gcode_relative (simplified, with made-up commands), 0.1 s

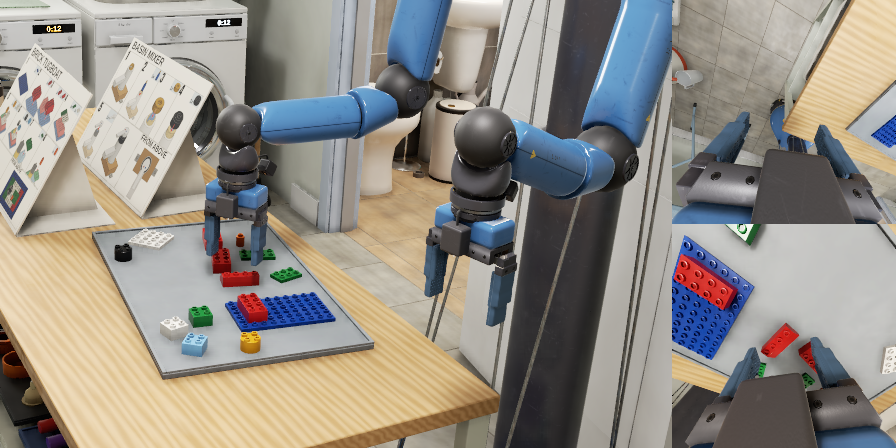R 441 -304 69, 1 0 -100, 42 -91 0, 74. L 495 229 207, 0 0 -100, 0 -100 0, 94. Base. Camera 1514 974 808, -67 -65 -38, -71 70 7

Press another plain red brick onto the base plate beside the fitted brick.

T1 G91 G1 X-11.1 Y-22.6 Z-0.5 A-0.1 B-0.2 C-8.5 S73.5
